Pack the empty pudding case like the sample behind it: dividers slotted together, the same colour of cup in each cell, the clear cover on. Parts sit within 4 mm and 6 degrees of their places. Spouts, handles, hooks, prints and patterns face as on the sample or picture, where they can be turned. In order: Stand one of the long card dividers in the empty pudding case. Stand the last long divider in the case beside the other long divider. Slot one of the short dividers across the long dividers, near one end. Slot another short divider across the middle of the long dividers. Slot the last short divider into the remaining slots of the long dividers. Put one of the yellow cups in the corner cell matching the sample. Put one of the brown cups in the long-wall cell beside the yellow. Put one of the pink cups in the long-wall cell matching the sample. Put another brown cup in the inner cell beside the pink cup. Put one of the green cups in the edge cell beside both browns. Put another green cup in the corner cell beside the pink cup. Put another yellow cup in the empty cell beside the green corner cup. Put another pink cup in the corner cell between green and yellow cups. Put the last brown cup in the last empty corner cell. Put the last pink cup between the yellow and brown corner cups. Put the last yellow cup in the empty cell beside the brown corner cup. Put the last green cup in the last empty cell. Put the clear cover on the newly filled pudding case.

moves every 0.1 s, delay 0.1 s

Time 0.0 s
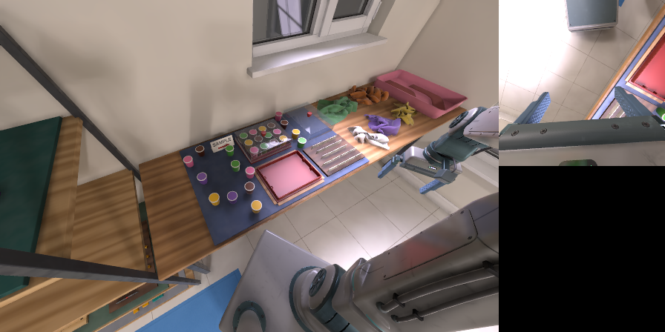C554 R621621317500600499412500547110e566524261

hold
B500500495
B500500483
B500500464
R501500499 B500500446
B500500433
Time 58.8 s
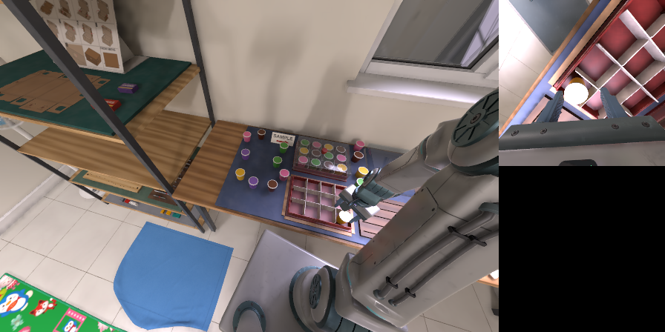C554 R590662309500600500449500586062e564527274

R448499529500496501500
R447500530500496500500
R447500529500496500500
R447500529500496500500
R448500529500496501500
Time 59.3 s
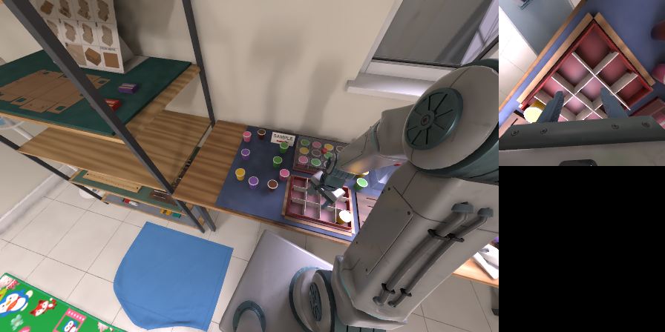C554 R565661322500600500444500583062e553527277

R448499530500496501500
R447499530500496501500
R447500529500496500500
R449501528501497500500
R453503526501497500500
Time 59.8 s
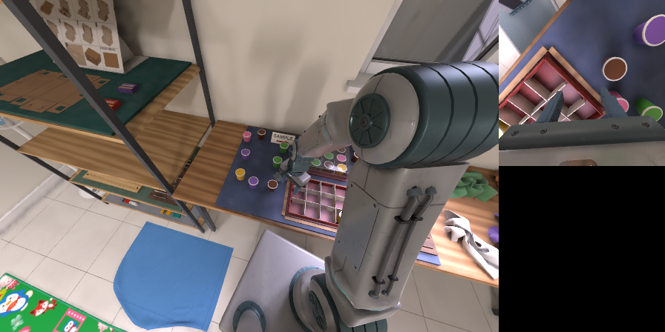C554 R539661337501600499438501579062e542530284

R465506520500497501500
R478509512
R491507505
R498502501
hold
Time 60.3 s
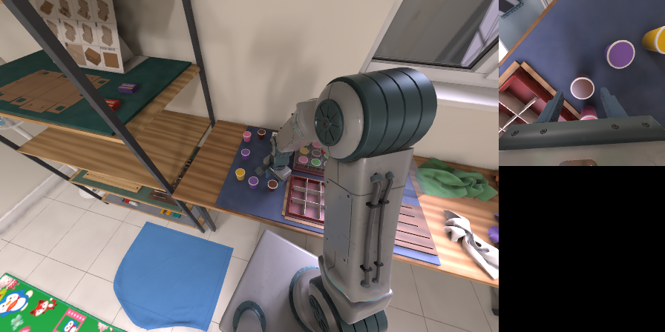C554 R526664344500600499436501577062e535535291

hold
hold
R499508500
R498515500
R498520500
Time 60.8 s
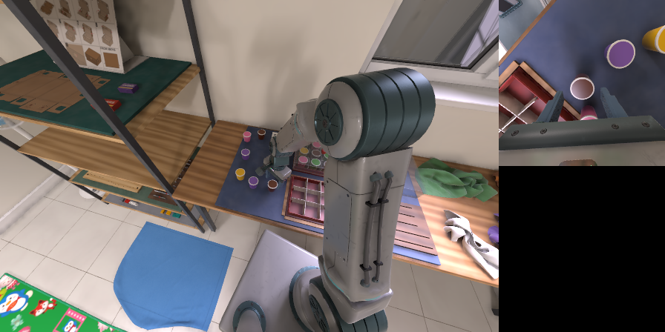C554 R526665344500600500436500577062e535535292

R499518500
R500511499
hold
hold
R500499500500500500481
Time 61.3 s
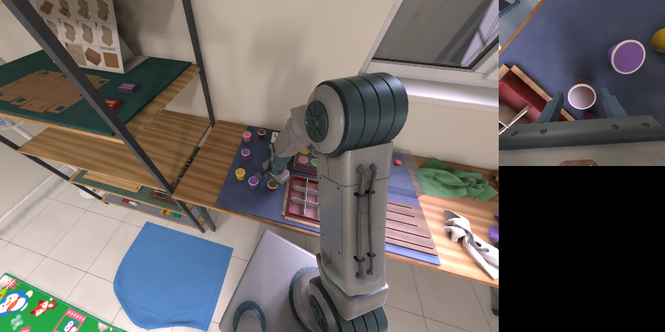C554 R525671344500600500436500577062e533539296

hold
hold
R501500500
hold
hold
R500500500
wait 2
R500492500
R501482499
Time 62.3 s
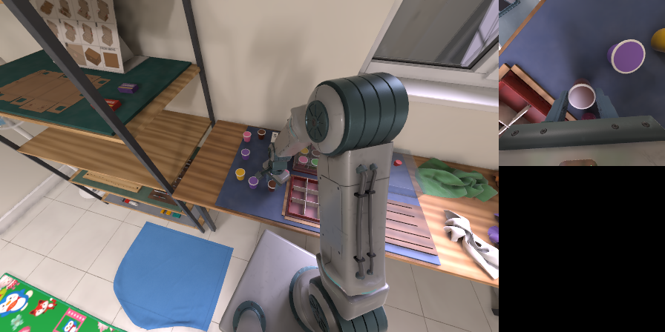C554 R525671344500600499436500577045e534539296

R506469496
R514464491500501500500
R527471483500503500500
R538484476500504500500
R546494472500504500500
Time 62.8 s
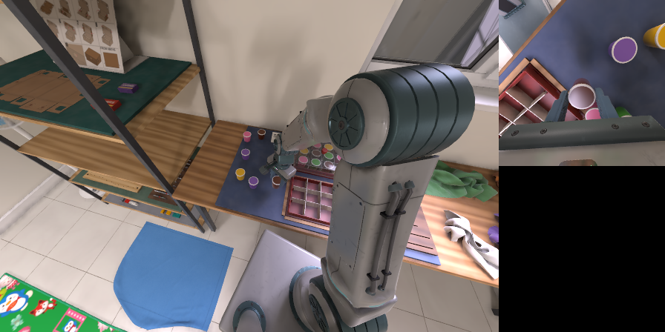C554 R531658341500600500437500578045e538531285

R549498470500504500500
R550500468500505500500
R551500468500505499500
R550500469500505499500
R550500469499504500500
